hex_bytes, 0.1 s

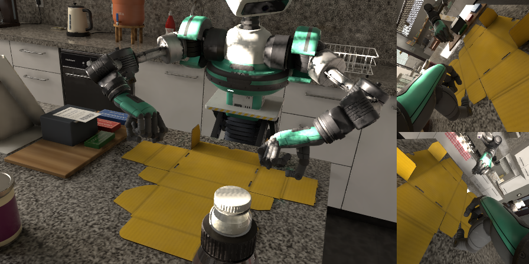R -111 400 820, 10 97 -24, 92 -18 -36, 18, tips 17 24 107, 17 70 107, 6 44 75, -10 40 66, -22 39 60. L 198 399 698, -23 96 -13, 92 17 -36, 18, tips 17 -24 106, 17 -70 107, 6 -44 75, -10 -40 66, -22 -39 60. Base. Camera 474, 2 40 92, 100 -5 0

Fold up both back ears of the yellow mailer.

8017E689F8057F3804D0180080080080080080080080080080080080080080080080881C8A0800800800CFB800800800800800800800800800800800800800800800800800800
